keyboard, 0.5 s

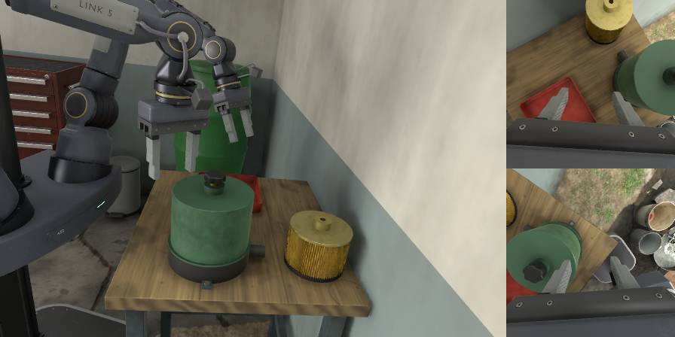R -115 249 564, 0 100 0, -73 -1 -68, 62. L 1 270 879, 35 91 -22, -51 -1 -86, 70. Base. Camera 526, 5 38 92, 99 -12 0

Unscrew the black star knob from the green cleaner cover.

R> d52 f7 w95 e18 L> d7 f5 w35 k2 e3 l4
